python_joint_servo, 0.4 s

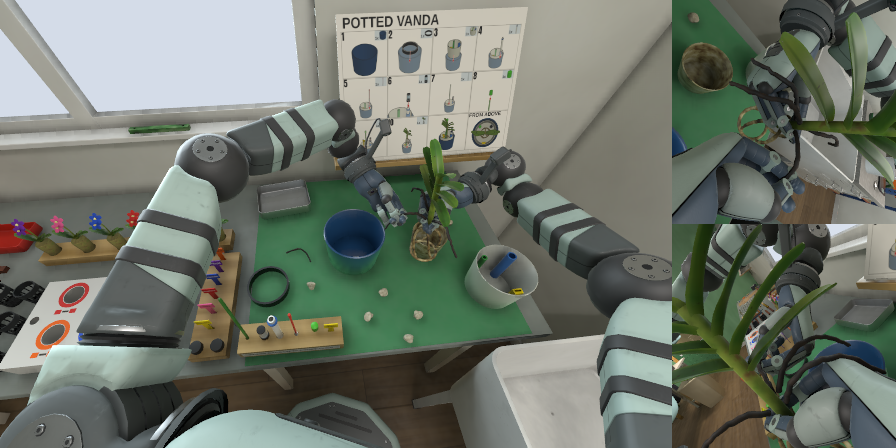R joints 90 22 64 50 -42 -100 27, 472 -67 1047, -96 21 -19, 26 91 -31, 0, tips 10 34 104, 15 39 104, 5 38 52, -8 36 47. L joints 103 13 70 57 60 -85 -17, 452 -14 1071, -89 -44 8, -20 55 81, 0, tips 12 -46 98, 19 -38 103, 4 -32 97, -9 -34 50. Torso joints 719. Base. Head 15 51. Camera 130 18 1446, 60 16 -78, 25 -97 0
right.servo_j([1.578, 0.390, 1.117, 0.874, -0.731, -1.738, 0.468])
right.gripper.move(0.000)
right.move_thumb(0.010, 0.034, 0.104)
right.move_index(0.015, 0.039, 0.104)
right.move_middle(0.005, 0.038, 0.052)
right.move_ring(-0.008, 0.036, 0.047)
left.servo_j([1.804, 0.222, 1.216, 0.990, 1.051, -1.484, -0.294])
left.gripper.move(0.000)
left.move_thumb(0.012, -0.046, 0.098)
left.move_index(0.019, -0.038, 0.103)
left.move_middle(0.004, -0.032, 0.097)
left.move_ring(-0.009, -0.034, 0.050)
torso.move(0.719)
base.move(0.000, 0.000, 0.000)
head.move(0.255, 0.895)

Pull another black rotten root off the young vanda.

right.servo_j([1.580, 0.388, 1.112, 0.880, -0.736, -1.741, 0.466])
right.move_thumb(0.017, 0.054, 0.096)
right.move_index(0.019, 0.022, 0.094)
right.move_middle(0.005, 0.038, 0.053)
right.move_ring(-0.009, 0.036, 0.047)
left.servo_j([1.834, 0.273, 1.226, 1.046, 1.074, -1.484, -0.302])
left.move_thumb(0.021, -0.077, 0.071)
left.move_index(0.011, -0.015, 0.087)
left.move_middle(0.003, -0.021, 0.089)
left.move_ring(-0.009, -0.035, 0.048)
